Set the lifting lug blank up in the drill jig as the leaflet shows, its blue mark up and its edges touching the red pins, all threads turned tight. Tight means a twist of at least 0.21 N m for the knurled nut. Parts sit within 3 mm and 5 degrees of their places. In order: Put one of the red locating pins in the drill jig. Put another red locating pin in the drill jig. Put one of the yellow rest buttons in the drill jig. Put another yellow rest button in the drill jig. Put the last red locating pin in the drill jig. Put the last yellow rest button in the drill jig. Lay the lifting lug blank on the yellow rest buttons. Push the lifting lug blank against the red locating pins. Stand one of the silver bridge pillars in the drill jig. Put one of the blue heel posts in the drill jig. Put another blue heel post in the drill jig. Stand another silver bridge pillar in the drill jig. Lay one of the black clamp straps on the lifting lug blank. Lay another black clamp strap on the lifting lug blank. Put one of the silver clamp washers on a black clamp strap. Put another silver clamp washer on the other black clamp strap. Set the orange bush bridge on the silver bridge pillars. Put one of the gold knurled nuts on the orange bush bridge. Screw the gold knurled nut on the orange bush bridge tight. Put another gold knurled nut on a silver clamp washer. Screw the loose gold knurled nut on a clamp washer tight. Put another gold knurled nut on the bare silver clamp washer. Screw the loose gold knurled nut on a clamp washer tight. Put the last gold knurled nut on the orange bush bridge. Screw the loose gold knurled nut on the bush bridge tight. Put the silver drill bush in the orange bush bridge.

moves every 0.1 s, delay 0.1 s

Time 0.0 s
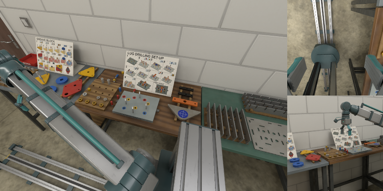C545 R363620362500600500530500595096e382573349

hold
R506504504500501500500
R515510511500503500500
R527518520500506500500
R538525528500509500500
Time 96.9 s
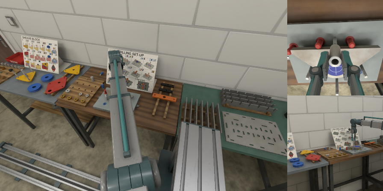C546 R454664436500600500596500471021e459610412

R500500500
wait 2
R500510500
R500521500
R500531500
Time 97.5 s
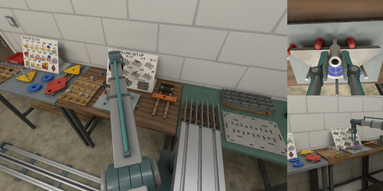C546 R454666436500600501596500471021e459613412

R500534500
R500530500
R500524500
R500514500
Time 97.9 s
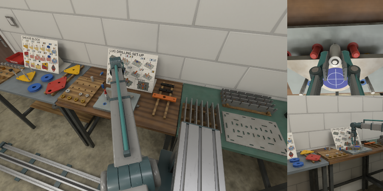C546 R454677436500600501596500471021e459622412

hold
hold
hold
R500500500500500500510
R500500500500500500509
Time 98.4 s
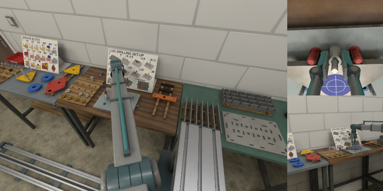C546 R454680436500600501596500471021e459623412

hold
hold
hold
hold
R500495500
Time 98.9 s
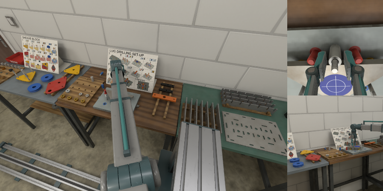C546 R454680436500600501596500471030e459623412

R500486500
R497473502
R492461505499500500500
R482455512
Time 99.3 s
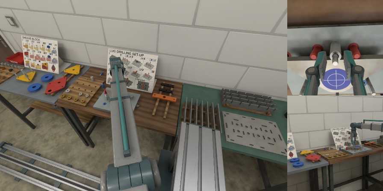C546 R453672437500600501596500471030e458617412

R471457520498500500500
R461465529498501501500
R454476536498501501500
R452487541498501501500
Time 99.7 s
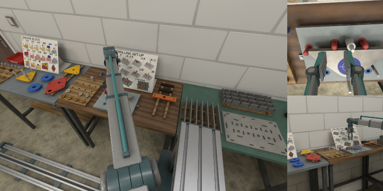C546 R443660444499600499596500470030e452607419

R452495543498500501500
R454500546498501501504
R456504548498501501500
R459507550498501501500
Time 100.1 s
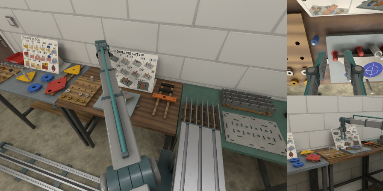C546 R427658459499600496595500470032e437604436

R461510551498500501500
R463512553498500501500
R466513554498501501500
R469516555498501501500
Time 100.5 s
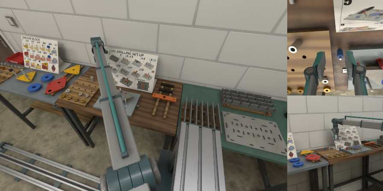C546 R413661477498600493595500469034e425607455

R472519555498501501500
R475523555498500501500
R478528554498500501500
R482534548
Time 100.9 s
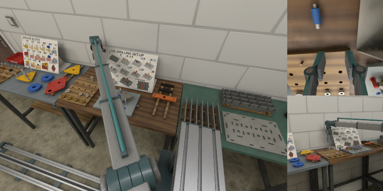C546 R404668497497599490595500468034e415612476

R486538539499501501500
R491536527
R496530515
R498520507500500500500
